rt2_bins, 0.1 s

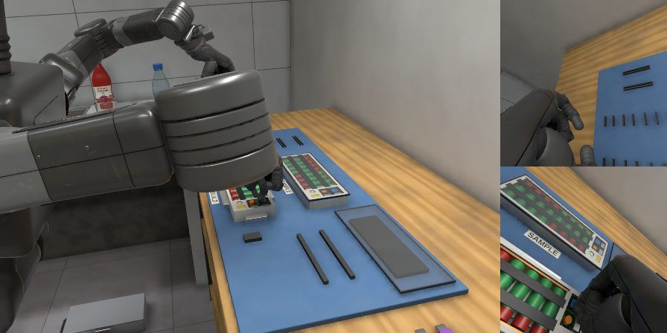R 472 -23 47, 0 0 -100, 100 0 0, 0, tips 21 44 80, 18 47 124, 6 44 74, -10 40 66, -23 39 60. L 459 367 163, -1 0 -100, -88 -48 0, 11, tips 18 -28 106, 17 -66 108, 6 -43 74, -10 -40 66, -22 -39 60. Base. Camera 330 -665 407, 17 90 -41, 98 -21 -5

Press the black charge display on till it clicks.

0 128 128 130 128 128 128 255 128 128 128 128 128 128 128 128 128 128 128 128 128 128 128 128 128 128 128 128 128 225 128 128 128 128 128 128 128 128 128 128 128 128 128 128 128 128 128 128
